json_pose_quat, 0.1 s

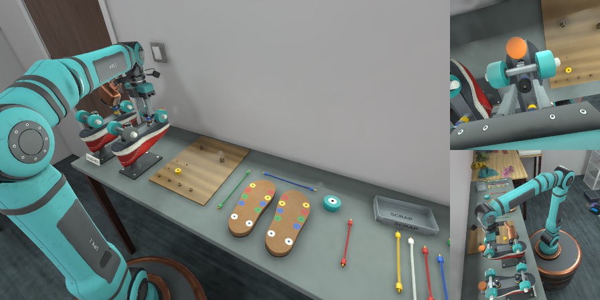R 567 172 1020, 0 0 -100, -16 -99 0, 33. Camera -88 -463 1413, 74 33 -59, 37 -93 -5
{"arm": {"position": [0.567, 0.172, 1.020], "rotation": [0.001, 0.997, -0.079, 0.000], "gripper": 0.033}}

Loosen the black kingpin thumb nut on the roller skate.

{"arm": {"position": [0.566, 0.172, 1.020], "rotation": [0.001, 0.931, -0.366, -0.001]}}
